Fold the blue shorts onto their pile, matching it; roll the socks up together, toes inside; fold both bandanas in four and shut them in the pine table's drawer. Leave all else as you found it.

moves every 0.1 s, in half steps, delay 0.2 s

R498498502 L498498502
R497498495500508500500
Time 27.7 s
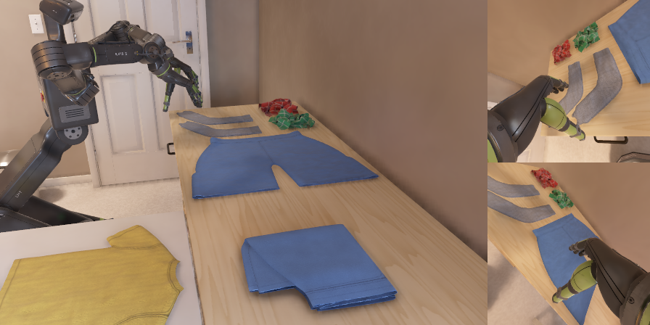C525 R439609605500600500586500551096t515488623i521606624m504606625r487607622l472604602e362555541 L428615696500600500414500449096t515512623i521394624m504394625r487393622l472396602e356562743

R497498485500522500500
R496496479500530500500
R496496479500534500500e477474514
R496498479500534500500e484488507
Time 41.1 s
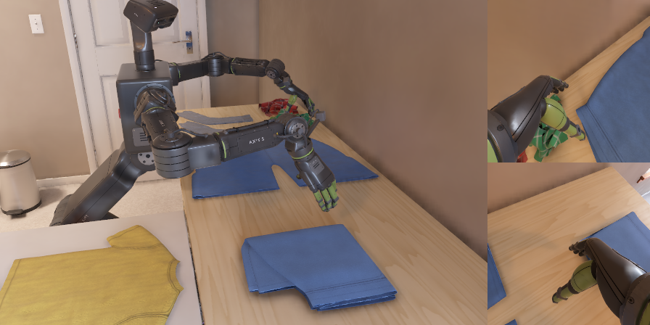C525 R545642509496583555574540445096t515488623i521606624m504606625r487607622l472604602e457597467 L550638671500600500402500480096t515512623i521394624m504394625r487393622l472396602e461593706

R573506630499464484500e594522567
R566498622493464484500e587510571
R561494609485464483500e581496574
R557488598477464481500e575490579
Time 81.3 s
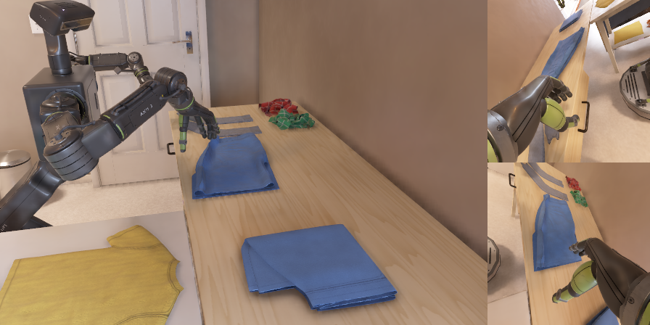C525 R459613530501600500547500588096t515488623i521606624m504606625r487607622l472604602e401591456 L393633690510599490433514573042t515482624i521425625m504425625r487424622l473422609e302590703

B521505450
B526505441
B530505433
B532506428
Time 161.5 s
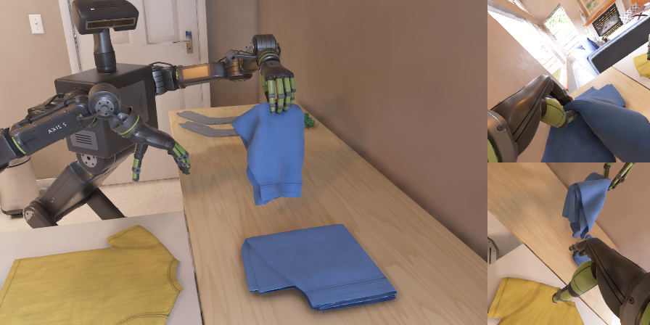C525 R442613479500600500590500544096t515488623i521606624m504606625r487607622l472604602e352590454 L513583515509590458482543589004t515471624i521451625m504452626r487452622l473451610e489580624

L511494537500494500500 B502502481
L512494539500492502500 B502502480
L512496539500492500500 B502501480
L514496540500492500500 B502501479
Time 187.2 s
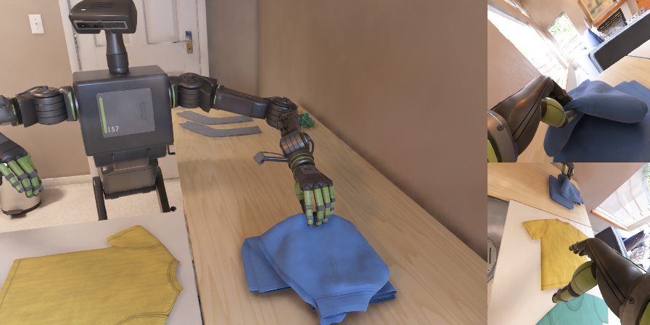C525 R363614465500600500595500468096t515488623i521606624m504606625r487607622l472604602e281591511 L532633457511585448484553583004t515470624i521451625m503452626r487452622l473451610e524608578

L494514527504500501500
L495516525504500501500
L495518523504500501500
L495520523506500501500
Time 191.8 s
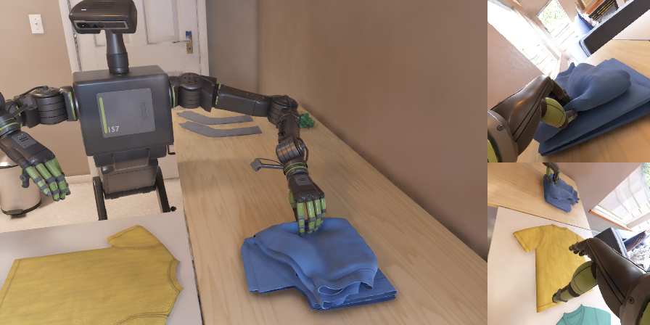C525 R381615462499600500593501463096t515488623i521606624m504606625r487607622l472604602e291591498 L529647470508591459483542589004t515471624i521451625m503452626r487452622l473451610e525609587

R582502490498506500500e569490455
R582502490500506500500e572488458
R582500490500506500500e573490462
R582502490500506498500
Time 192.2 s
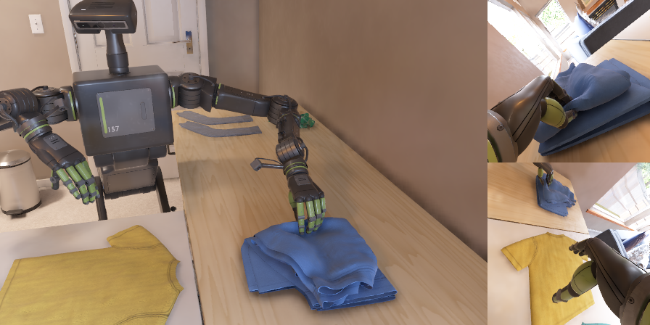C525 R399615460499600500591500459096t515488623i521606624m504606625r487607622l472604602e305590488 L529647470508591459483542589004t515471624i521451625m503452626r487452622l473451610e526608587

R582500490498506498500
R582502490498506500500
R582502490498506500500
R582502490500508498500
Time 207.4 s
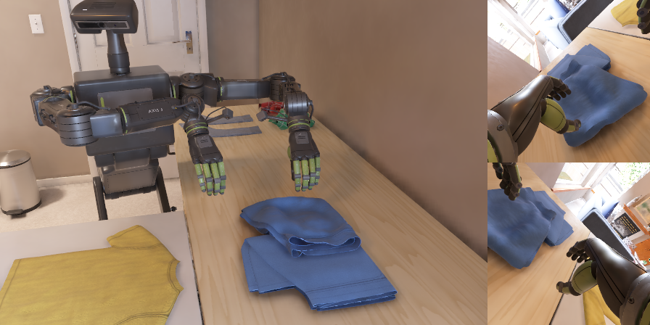C525 R475633500505599490542489410060t515509625i521585625m504584625r487585622l472587609e394586491 L530633508501599490492510599061t515491624i521416625m504415625r488415622l473413609e527595612

R502500500 B511515529
hold
hold
hold
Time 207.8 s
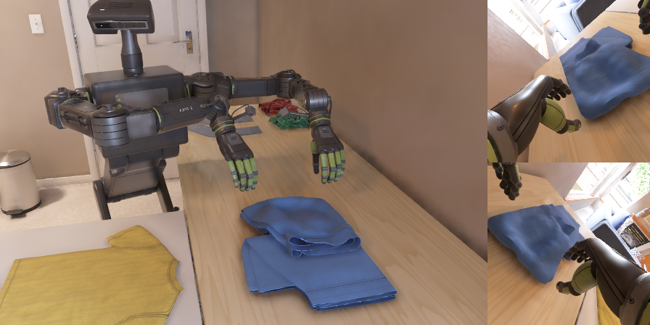C525 R495634507505599491551490415060t515509625i521585625m504584625r487585622l472587609e414586489 L550634520501599490480510598061t515491624i521416625m504415625r488415622l473413609e533595623

hold
hold
hold
hold
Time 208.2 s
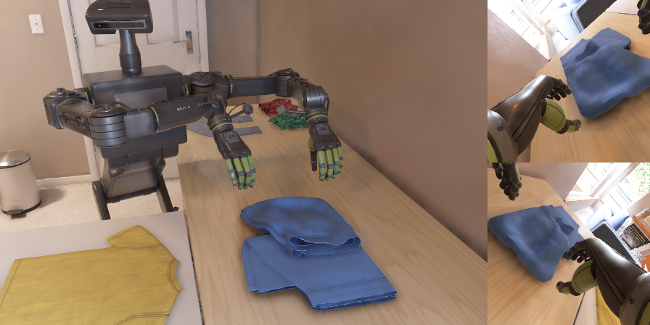C525 R492633507506599491551489415060t515509625i521585625m504584625r487585622l472587609e413586489 L547632520502599489481511598061t515491624i521416625m504415625r488415622l473413609e532595623

L494496501
hold
hold
R502514502 L496512499
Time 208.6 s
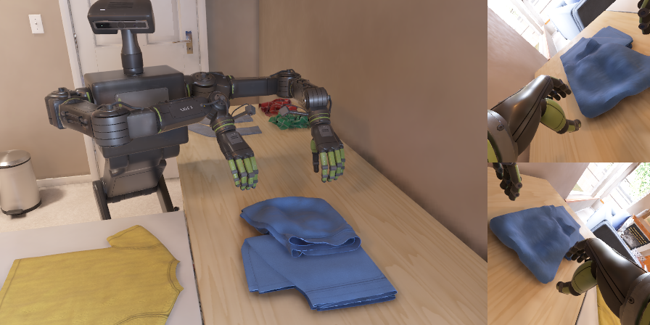C525 R494633507506599491551489415060t515509625i521585625m504584625r487585622l472587609e413586489 L548633521501599490481511598061t515491624i521416625m504415625r488415622l473413609e533595623

R505528505 L495526497
R505534505500502500500 L493532494
R503534505 L493530494
R503534505498502500500 L493530496498500500500
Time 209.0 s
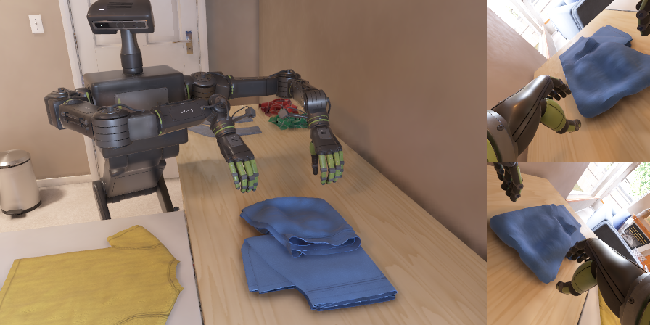C525 R494636508506599491551489415060t515509625i521585625m504584625r487585622l472587609e414588489 L547636520501599490481511598061t515491624i521416625m504415625r488415622l473413609e533596623

R504532503e510530510 L493530496e500504502
R505532505e508542510 L493530496
R505534505500502498500e506542509 L493530494500500498500
R505534503e508538512 L493530494
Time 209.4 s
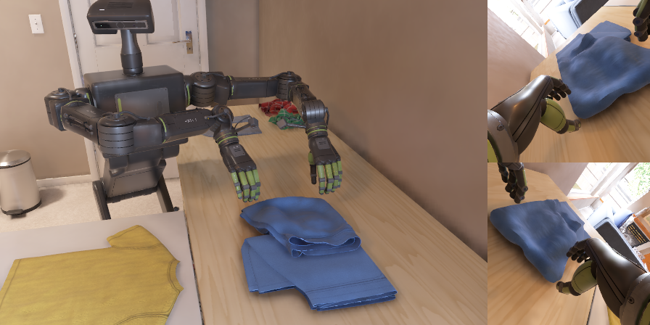C525 R496644508505599490550489414060t515509625i521585625m504584625r487585622l472587609e416593491 L546643519501599489481511597061t515491624i521416625m504415625r488415622l473413609e533597623

R504532503498502500500e507540514 L493530496
R503534505e505540513 L493532496498500500500
R503532505e505536513 L493528496
R501518504e502524509 L495516497
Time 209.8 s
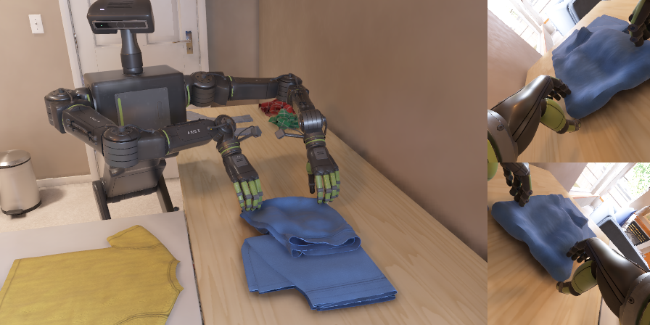C525 R497652509506599490549488414060t515509625i521585625m504584625r487585622l472587609e417602493 L545651518502599489481511598061t515491624i521416625m504415625r488415622l473413609e533598621

R500504502
hold
hold
Ri501499500 L498498502
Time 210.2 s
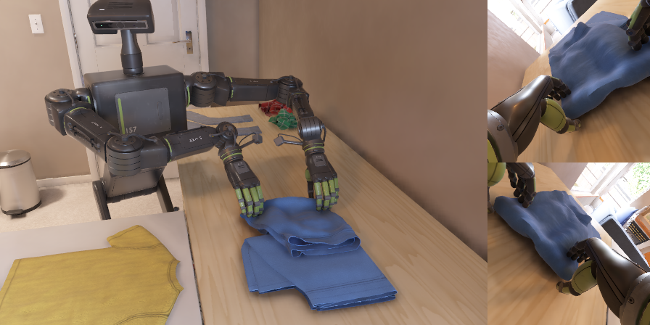C525 R498656510506599489549488414060t515509625i521585625m504584625r487585622l472587609e417607494 L545655517502599488481512597061t515491624i521416625m504415625r488415622l473413609e533600621

R498500500 L498500502
R498504500 L498504502
R498506500i500499500 L498504500
R498506500 L496506499
R498506502 L496506499
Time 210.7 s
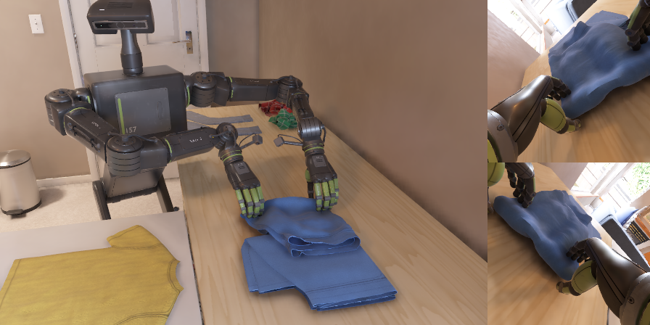C525 R498657510506599489549488414060t515509625i521585625m504584625r487585622l472587609e417608494 L545656517502599488481512597061t515491624i521416625m504415625r488415622l473413609e533600621

L498506500
R498502502 L498504500
R498504502i500498500 L498504500
Rm500501501 L498506500
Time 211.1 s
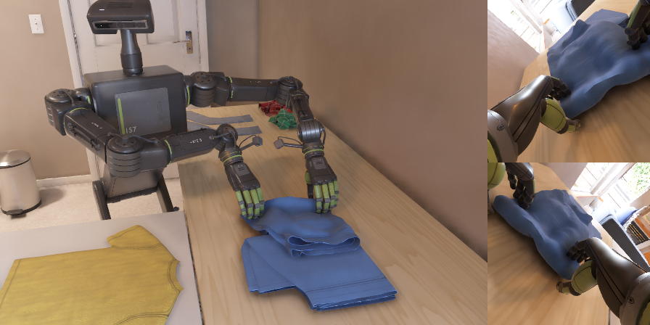C525 R498658509506599489549487414060t515509625i521585625m504584625r487585622l472587609e417608495 L545657517502599488481512597061t515491624i521416625m504415625r488415622l473413609e533600620

R498504502 L498506500
hold
R498506502502500500500
Ri500497500
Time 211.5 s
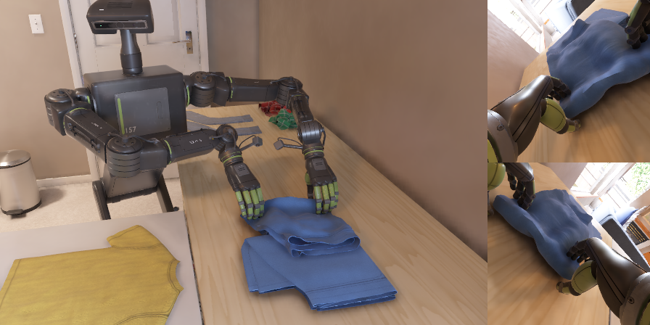C525 R498658509506599489549487414061t515509625i521585625m504585626r487585622l472587609e417609495 L545658516502599488481512597061t515491624i521416625m504415625r488415622l473413609e533600620

hold
R498504500 L498506502
Lt501499500
R498504502 Lt501499501
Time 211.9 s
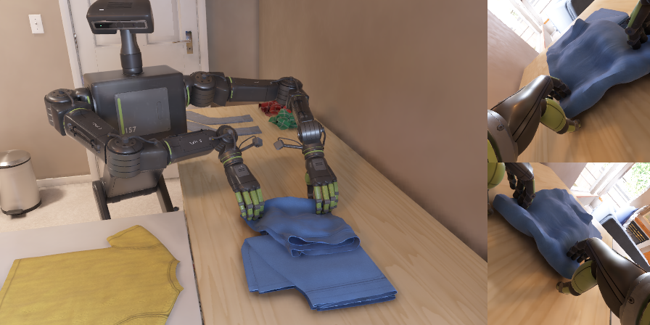C525 R498659509506599489548487413061t515509625i521585625m504585626r487585622l472587609e417609495 L545658516502599488481512597061t515491624i521416625m504415625r488415622l473413609e533601620

R498504502i500497501m500499500
Lt501499501
Ri500496500m501499499 Li501499500
hold
hold
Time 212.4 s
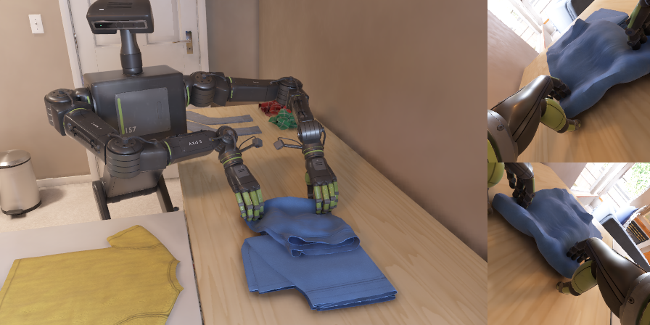C525 R498659509507599489548487413060t515509625i521584626m504584625r487585622l472587609e417609495 L545658516502599488481512597060t515491625i521415625m504415625r488415622l473413609e533600620

Li500500501
Rm499500500
hold
Ri500498500 Lt501500500
Lt501500499
Rm500500501 Li499499499
hold
R499494504502498500500 L498506500
R498484508502494500500
R500478508500490500500i501498500
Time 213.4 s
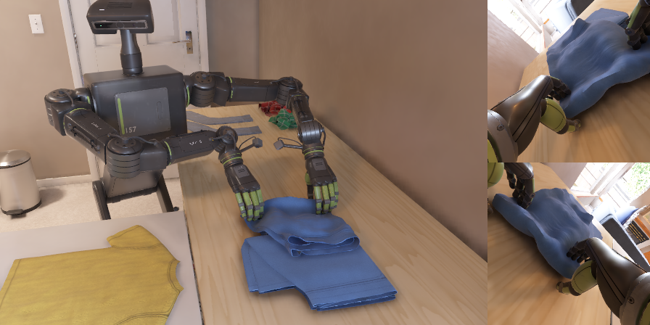C525 R498659509507599489548487413060t515509625i521584625m504584625r487585622l472587609e417609495 L545658516502599488481512597061t515491624i521415625m504415625r488415622l473413609e533600620

R503478507500490500500 L498504500502500500500t501499501
R509482506500486500500i500501500
R513490507500482500500 L498504500502500498500t501499501i501500500
R513500505500484500500i500502500
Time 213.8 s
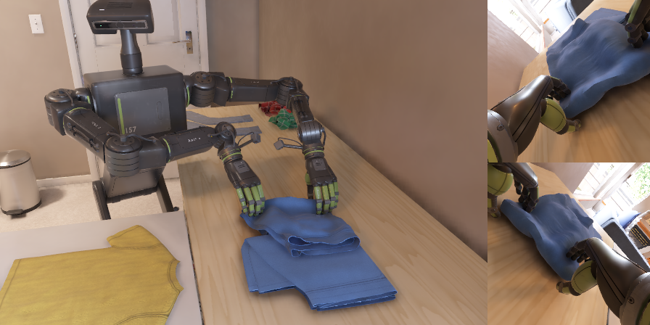C525 R499656511507599489553487416059t515509625i521582625m504584626r487585622l472587609e417607494 L545658516502599489481511598061t515491624i521415625m504415625r488415622l473413609e533601620

R512510502500488500500i500501500e501512504 L498504502502500500500t501498500
R512516500500490500500e502524509
R512516502500492498500e500526508
R506510501i500501500 Lt500499500
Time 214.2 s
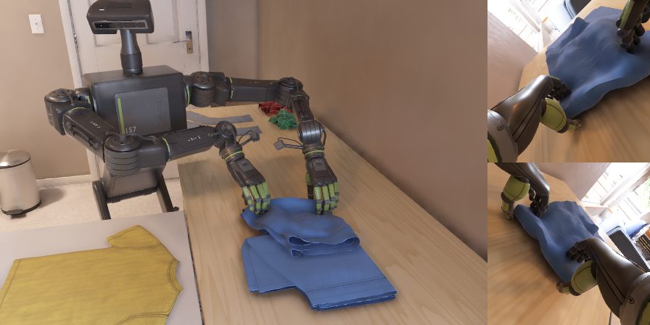C525 R502656512508599490562487423060t515509625i521584625m504584626r487585622l472587609e416608494 L545658516502599490481510598061t515491625i521415625m504415625r488415622l473413609e533601619

Li500501501
hold
Rm500501499
hold
R498502500
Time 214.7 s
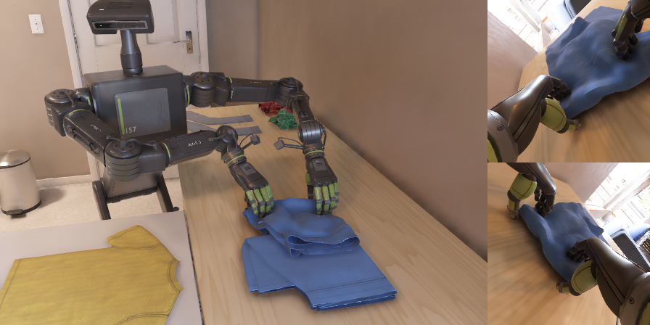C525 R503658512509599490565487425060t515509625i521584625m504584625r487585622l472587609e416611494 L545658516502599490481510598060t516491624i521416626m504415625r488415622l473413609e533601619

R498504500i501501500 L496506501
R498504500
Rm501500501 Lt500499500
R500504500
Lt500499500i500500499
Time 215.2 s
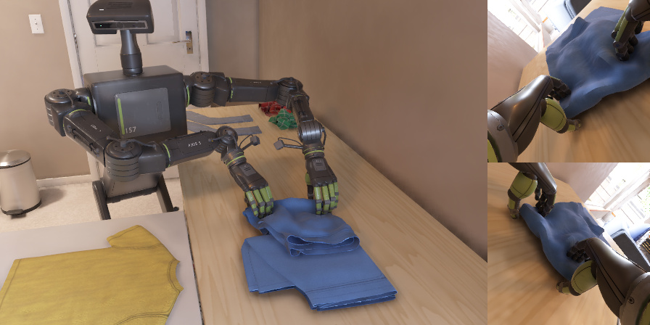C525 R503658512509599490565487425061t515509625i521585625m504585625r487585622l472587609e416611494 L545658516502599490481510598060t515491624i521416626m504415625r488415622l473413609e533601619

R498504500i501500501 L498506500
hold
R498504500i500499500
R500504500
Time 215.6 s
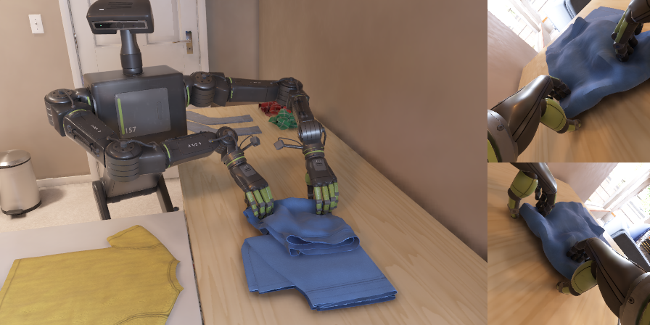C525 R503659512509599490565486425061t515509625i521585626m505585625r487585622l472587609e416611494 L545658516502599490481510598061t515491624i521415625m504415625r488415622l473413609e533601619

Rm499500501
R498504500 L498506502
R498506500m499499500 Li500501501m499500501
hold
hold
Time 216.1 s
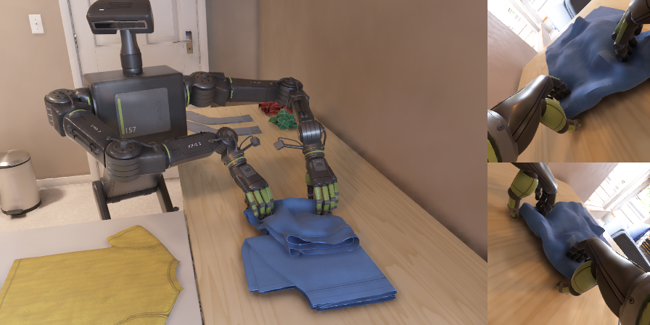C525 R504659512509599490565486425061t515509625i521584625m504585626r487585622l472587609e416612495 L545658516502599490481510598060t515491624i521415625m504415625r488415622l473413609e533601619

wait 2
R498504500500498500500t500505500i500495500m500495500r500495500l500495500 L498508500t500495500i500504500m501506500r500505500l500505500
R500506498496498499500 L498508498500498500500
R501506496496498497500i500495500r500495500l500495500 L499508496i500504500m500506500r500505500l500505500
R501504494498500498500t500504500i500495500m500495500r500495500l500495500 L499506496498500500500t500495500i500505500m500506499r500505500l500505500
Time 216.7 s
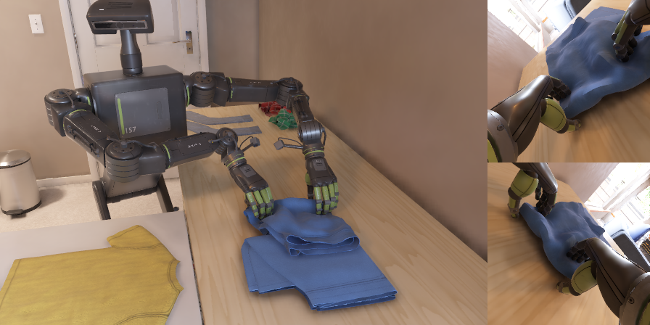C525 R504659512510599489565485426059t515510625i521584625m504584625r487584622l472585609e416612495 L545658516502599490481510598059t515491624i521416626m504417626r488416622l473414609e533601619

R501506494498500500500t500504500i500495500r500495500l500495500 L499506494496500499500i500505500m500506499r500505500l500505500
R503506495496500499500t500504500i500495500m500495500r500495500l500495500 L499508494496500499500t500495500i500505500m500506500r500505500l500505500
R503506495496500497500t500504500i501495500m500496501r500495500l500495500 L499508496496500499500i500505500m500505500r500505500l500505500
R503506495496500497500t500505500i501495500m500496501r500495500l500495500 L499508494494500499500i501505500m500505500r500505500l500505500
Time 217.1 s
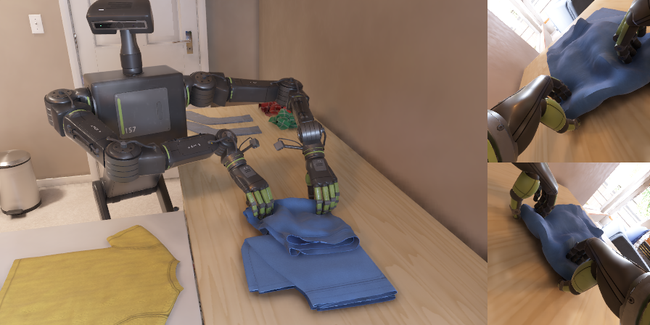C525 R504659511512598486565482426050t515514625i520579625m504579625r487578622l472578609e416612494 L545658515502599488480512597051t515489624i521421626m504424625r488423622l473422609e533601619

R501506494496500497500t500505500i500495500m500495500r500495500l500495500 L499508494494500499500t500494500i501506500m500506500r500505500l500505500
R501506494497500495500t500505500i500495500m500495500r500495500l500495500 L499508494494500499500i500506500m500505500r500505500l500505500
R504506493497500495500t500505500i500495500m500495500r500495500l500495500 L501508494492500498500t501494500i500506500m500505500r500505500l500505500
R504504493496500497500t500505500i500494500m501495500r500494500l500495500 L501508494492500498500t501493500i500506500m500506500r500505500l500505500
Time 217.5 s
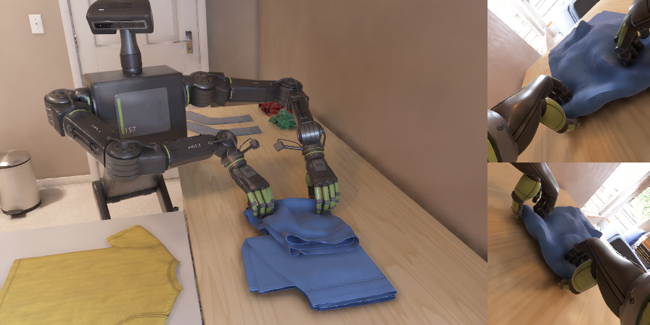C525 R505659510514598483565478427042t515517625i521574625m504574625r487572622l472572609e416612495 L545657514503599485480516597045t514488624i521427626m504430625r488430622l472428609e533601619

R503504495495500497500t500505500i500494500m501495500r500494500l500495500 L499508496492500498500i500506500m500506500r500505500l500505500
R503506495495500495500t500506500i500494500m500495500r500494500l500495500 L499508494490500498500t501493500i500507500m500506500r500505500l500505500
R501506494495500495500t500506500i500494500m500495500r500494500l500495500 L499506494490500498500t501492500i500507500m500506500r500506500l500505500
R502504492495502495500t501506500i500493500m500495500r500494500l500495500 L499506494490500498500i500507499m500506499r500506500l500505500
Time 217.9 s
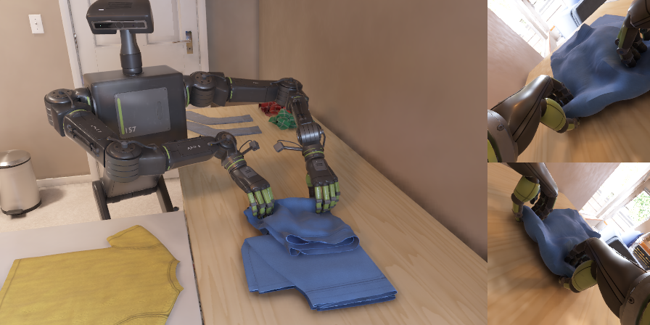C525 R506659509517596480564473428030t515522625i521567626m504567625r487564622l472565609e416612495 L545657513504598479481521596035t514486624i521434626m504438626r488437622l472435609e533601620

R502504492495502495500t500507500i500493500m500495500r500494499l500495500 L499506494490500498500t501492500i500508499m500506499r500506500l500505500
R501504494495500495500t500507499i500492499m500495500r500493499l501495500 L499506494490500498500t500492500i500507500m500506500r500506500l500505500
R501504494493500494500t500508499i500492499m500495500r500494500l501495500 L499506494490500498500t500492500m500505500r500506500l500505500
R502504492493500494500t500503499i500492499m500495500r500495500l500495500 L499506494490500498500t500492500i500507500m500506500r500506500l500505500
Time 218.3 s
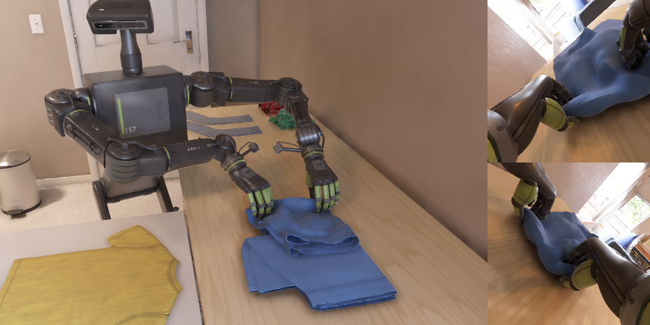C525 R507659508521595477563469429021t515526625i521562626m504562625r487559622l472559609e416613495 L546657512505596474481527594023t515481624i521441626m504444625r488443622l472441609e533601621

R502504492495500497500i500492499m500495500r500494500l500495500 L499506496492500498500t500491499i500508498m500507499r500506500l501505500
Ri500492499m500495500r500493499l500495500 Lt501490499i500508498l501505500
Ri500493499m500495500 Lt501489498i499505498m500503498l500504500
R499506496i500493498m500495500 Lt503476493i498512495m501507496
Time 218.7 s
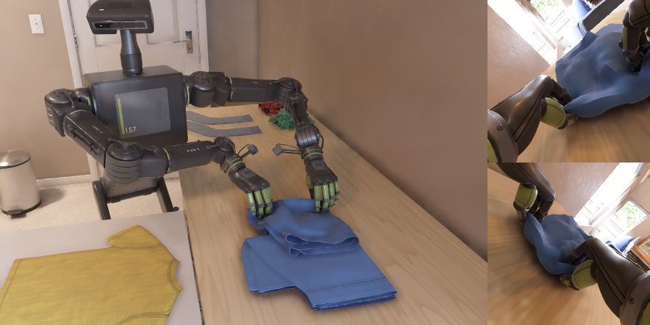C525 R508659507524593472562463431013t515527625i521554626m504556625r487552622l472552609e416613495 L546656511507594468481533593011t514475625i521448626m504450626r487451622l472448609e533602622

Rm500494500 Lt504463486i498519491m501511494
Rm500494500 L498504498t505461483i498520490m501512493
Rt500512498i499495498m500497498
Rt502527492i499488495m501494496 Lt505463483i498521490m502513493
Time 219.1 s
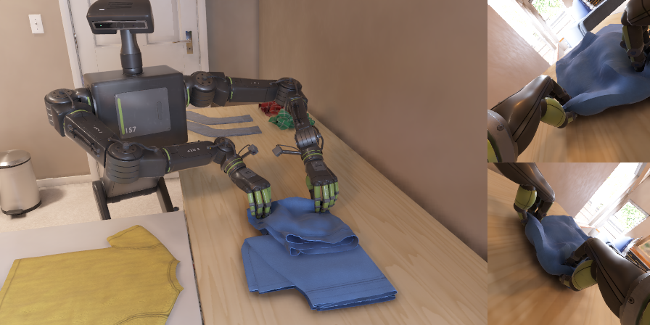C525 R508659507524593472562463431010t515526625i521550626m504552626r487548622l472549609e416613495 L546657511507594467481533592005t514471624i520451625m503450626r487453622l472451609e533602622

Rt504539485i498482491m501491494 Lr500501499
Rt504539482i497480490m501490494 Li497520490
Rm501489495 Lt505461483i497520490
Ri497479490m501489495 Lm499514493
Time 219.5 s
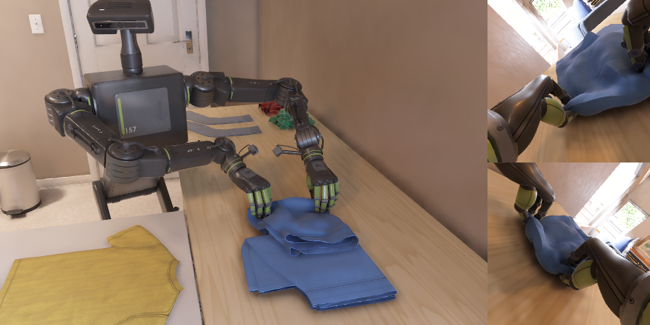C525 R508659507524593472562463431005t516530624i522549625m504551625r487548622l472549609e416613495 L546657510507594467481534592004t515470624i521452625m506450626r487452622l472451609e533602622

Rt503537483i497478489
Rm501488494 Lt505461482
Rt504538483i497478489 Lm499514493
hold
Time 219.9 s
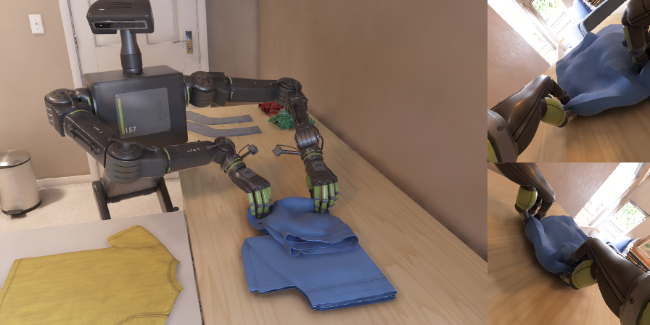C525 R508659507524593472562463431003t516531624i521549625m502550625r487548622l472549609e416613495 L546657510507594467481534592004t515470624i521452625m506450626r487452622l472451609e533602622

hold
R498484491502506500500t504539482m503488495e498506502 L499482494
R497462483502508498500e500506502 L503460486500500500500
R498448479500508498500m502488494e500494498 L504446480
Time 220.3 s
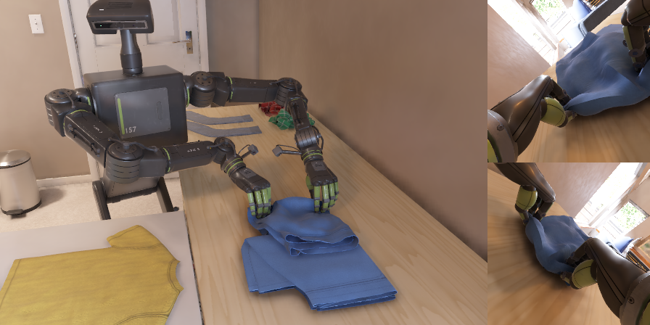C525 R508658507524593472562463431003t516532624i522550626m502549625r487548622l472549609e416613495 L546657510507594467481533592004t515470624i521452625m504450627r487453622l472451609e533602622

R498444479498506498500 L502442480
R500442482498506500500 L500440482498502500500
R500444480500506500500 L500442480
R501446478500506498500e507462495 L503446476496500499500
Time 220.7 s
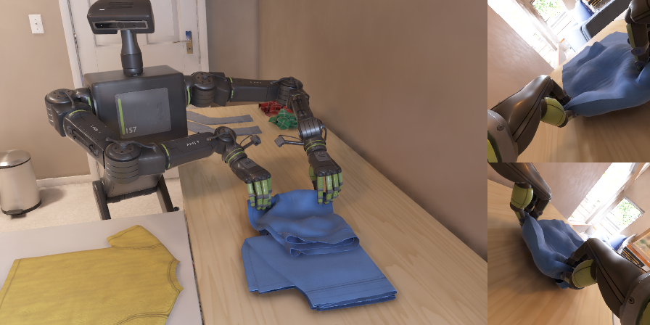C525 R508648503523593471558463427003t516532624i522550626m502549626r487548622l472549609e415612494 L547646506507594467482534592003t515470624i521452625m504451627r487452622l472451609e533601620

R499448473498506498500e504458493 L503448474
R500448471498506500500e501466494 L504448472496500499500t505461482
R502450472498506500500e504472499 L502450472
R502450472e501468496 L504450470498500500500
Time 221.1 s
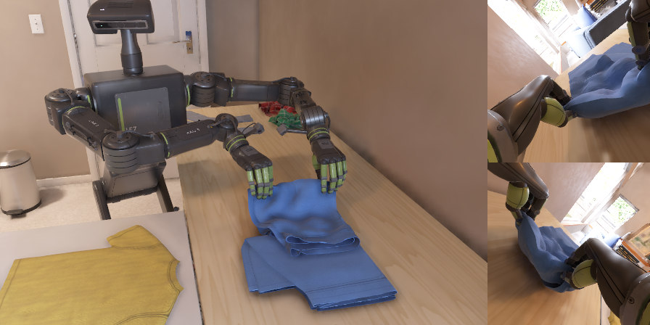C525 R509637498523593470555462425002t516532624i522550626m502549626r487548622l472549609e416605492 L548635501507593465482536592003t515470624i521452625m504451627r487452622l472451609e534600616

R502450472498504498500e501462496 L504450470
R500452469498504498500e501454496 L504452470496500499500
R502450470498504500500e500448498 L502450470e501500484
R502450470498504500500e502456500 L502450470e502500482
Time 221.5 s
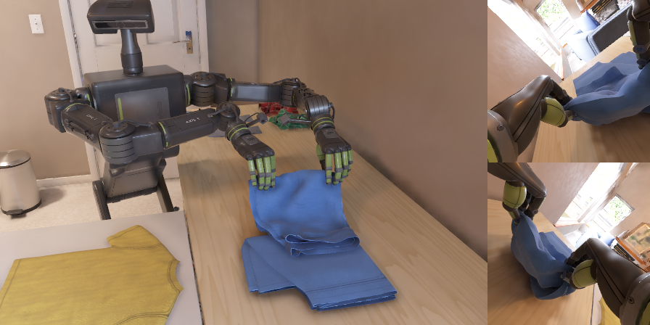C525 R510627491522592468552461424002t516532624i522550626m502549626r487548622l472549609e416598491 L550625495507593464482537591003t515469624i521452625m504451627r487452622l472451609e535600610

R502450472498504500500e500468502 L504450470498500500500
R500452471498504498500e500464502 L505450468498500500500
R502450470498506498500e501456506 L503448468496500499500
R502450470e502460509 L502450470496500497500
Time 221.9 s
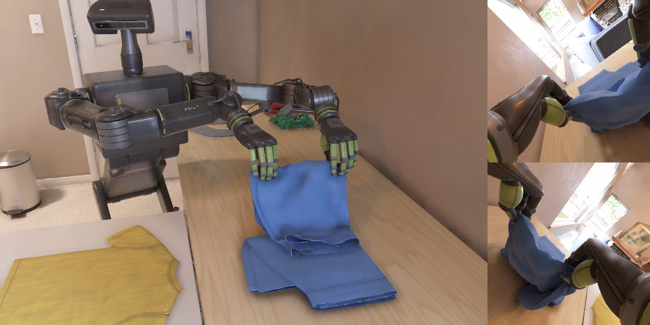C525 R511617484521592467549460423002t516532624i522550626m502549626r487548622l472549609e416589491 L551615488507592462482539590003t515469624i521452625m504451627r487452622l472451609e536599602

R501450474498504500500e502472509 L504450472
R499450473496504497500e503478507 L504450472496498499500
R500450471496504497500e504476509 L502450472
R500452469496504497500e504468511 L502450472496500499500
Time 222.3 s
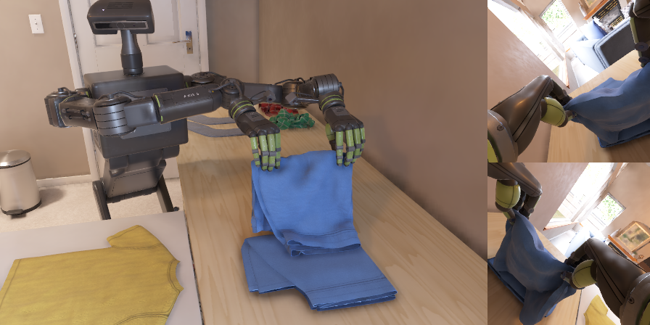C525 R512607477521591465546459421002t516532624i522550626m502549626r487548622l472549609e415580491 L552605482508591460483541590003t515469624i521452625m504451627r487452622l472451609e536597594

R502450472496504497500e505464515 L502450472494500499500
R502450472496504497500e507468516 L504450470494500499500
R501450474496504497500 L504452472496500497500
R500450471495506497500 L502448470495500497500i497521489
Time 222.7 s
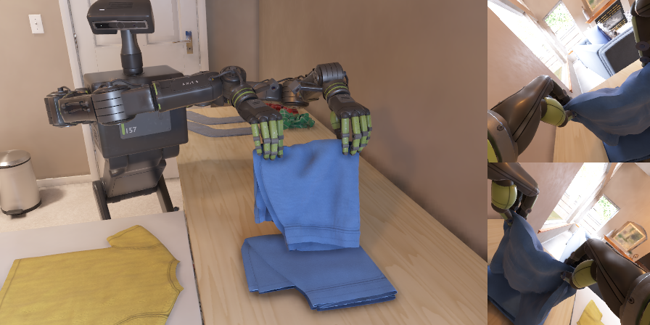C525 R513597471521590462543457421002t515532624i522550626m502549626r487548622l472549609e415574493 L554595475508590457482544588003t515469624i521452625m504450627r487452622l472451609e535594586

R499454473495506497500 L502454472494500499500
R499472484 L501470484
R497488495 Lt505461482
R496496501
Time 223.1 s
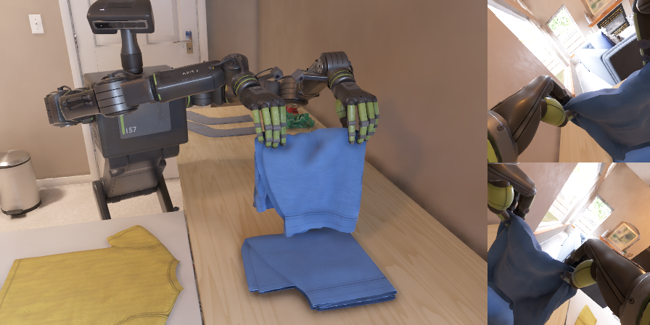C525 R514588465521589459540454421002t515532624i522550626m502549626r487548622l472549609e416569496 L555586469509588454483547587003t515469624i522451625m504450627r487452622l472451609e533590578

L495496503
hold
hold
R494496501 L496496501
